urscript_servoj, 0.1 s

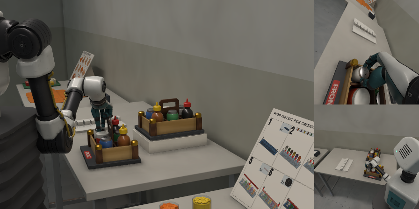R joints 12 2 106 4 -78 -6, 503 -235 953, 5 -3 -100, 99 11 4, 35, tips 15 20 124, 23 70 126, 7 70 126, -10 41 61, -20 35 60. Torso joints 457. Base. Camera -1130 -676 1431, 97 12 -23, 12 -99 -2
servoj([0.2091, 0.0348, 1.8463, 0.0682, -1.3672, -0.1038])
rq_move(163)
set_thumb([0.015, 0.020, 0.124])
set_index([0.023, 0.070, 0.126])
set_middle([0.007, 0.070, 0.126])
set_ring([-0.010, 0.041, 0.061])
set_little([-0.020, 0.035, 0.060])
set_torso([0.457])
set_base([0.000, 0.000, 0.0000])

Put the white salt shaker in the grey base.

servoj([0.2079, 0.0358, 1.8427, 0.0689, -1.3657, -0.1037])
rq_move(142)
set_thumb([0.015, 0.015, 0.124])
set_index([0.023, 0.075, 0.126])
set_middle([0.007, 0.075, 0.126])
set_ring([-0.010, 0.041, 0.060])
set_little([-0.019, 0.035, 0.060])
